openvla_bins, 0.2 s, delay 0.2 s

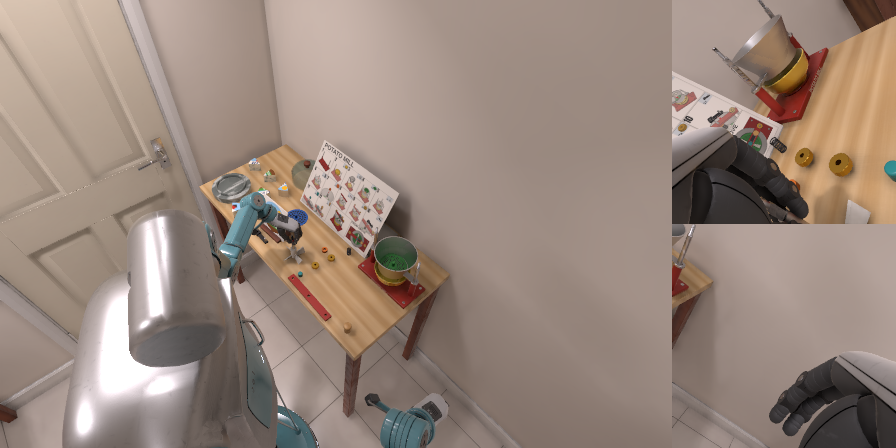R 191 436 844, -3 65 76, 84 -40 38, 40, tips 16 20 124, 24 75 125, 7 75 125. L -166 63 1426, 8 65 75, -100 5 7, 1, tips 15 -38 124, 24 -54 125, 7 -53 126. Base. Camera 1211, 0 -66 -75

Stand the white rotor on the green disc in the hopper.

128 128 128 128 128 128 107 128 128 128 128 128 128 128 128 128 140 116 109 128 127 127 0 128 128 128 128 128 128 128 128 128 128 128 128
